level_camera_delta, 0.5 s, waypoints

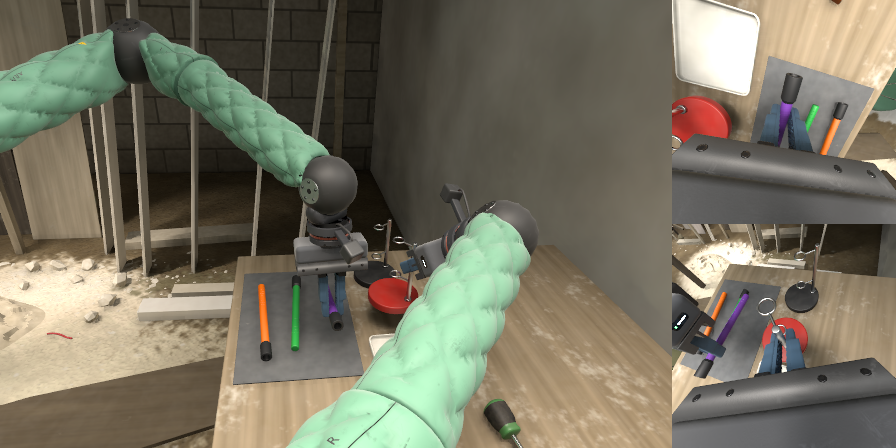R 143 422 631, -40 67 62, 84 0 54, 8. L 9 472 575, 6 99 -15, -99 3 -17, 13. Camera 560, 2 48 88, 100 -3 0

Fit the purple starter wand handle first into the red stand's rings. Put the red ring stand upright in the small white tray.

R527468389501500501492 L543359485437485477487
